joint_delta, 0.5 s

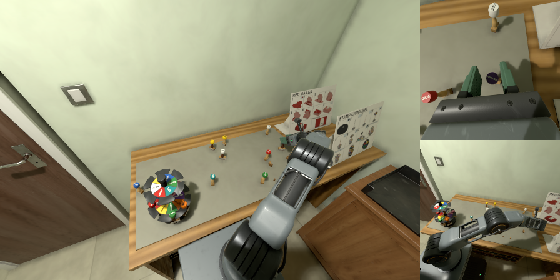R joints 64 58 59 58 57 80, 464 -532 97, 77 5 -64, 7 -100 1, 38. Torso joints 489. Base. Camera 18 136 674, 70 -27 -66, -37 -93 0

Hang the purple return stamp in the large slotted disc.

R499511499506493490462 B500500500
